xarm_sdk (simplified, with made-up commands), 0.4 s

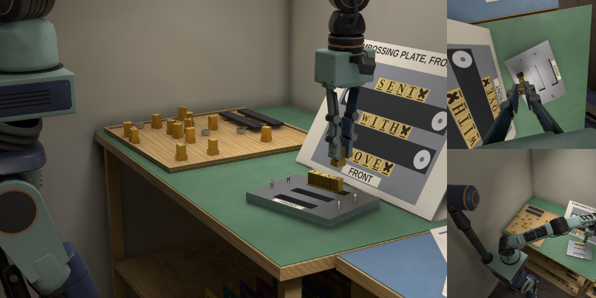R 509 -397 108, -1 1 -100, -99 -10 1, 15. Base. Camera -292 -1476 498, 44 85 -28, 89 -46 -2
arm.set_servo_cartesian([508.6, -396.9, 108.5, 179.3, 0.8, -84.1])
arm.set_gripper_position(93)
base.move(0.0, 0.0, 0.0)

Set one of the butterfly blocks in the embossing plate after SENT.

arm.set_servo_cartesian([514.2, -419.5, 71.9, 179.7, 0.6, -73.8])
arm.set_gripper_position(2)
base.move(-0.1, 0.0, 0.0)
